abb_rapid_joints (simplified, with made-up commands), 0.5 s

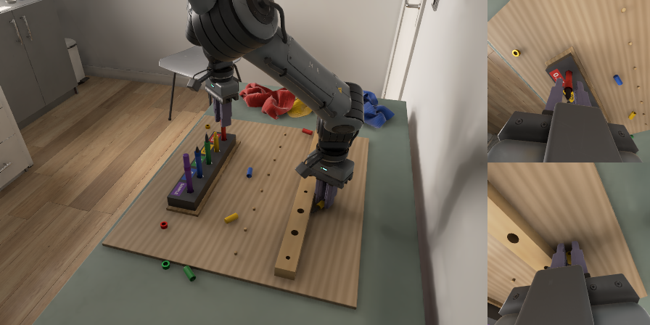R joints 31 5 -77 42 -41 -37 36, 374 -55 823, 0 1 -100, 91 -41 0, 14. L joints -30 25 -55 104 30 -65 81, 62 101 910, -1 0 -100, 76 -64 -1, 24. Torso joints 726. Base. Camera 397 -755 1426, -25 77 -59, 95 30 -1
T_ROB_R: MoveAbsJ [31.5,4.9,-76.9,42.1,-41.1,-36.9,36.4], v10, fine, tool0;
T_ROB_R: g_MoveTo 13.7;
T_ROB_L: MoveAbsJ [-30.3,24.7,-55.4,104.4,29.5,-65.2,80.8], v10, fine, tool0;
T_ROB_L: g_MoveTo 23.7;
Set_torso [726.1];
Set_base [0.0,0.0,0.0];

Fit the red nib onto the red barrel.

T_ROB_R: MoveAbsJ [31.5,4.9,-76.8,42.2,-41.1,-37.0,36.4], v10, fine, tool0;
T_ROB_R: g_MoveTo 0.0;
T_ROB_L: MoveAbsJ [-43.7,7.4,-37.1,103.6,39.6,-57.1,111.0], v150, fine, tool0;
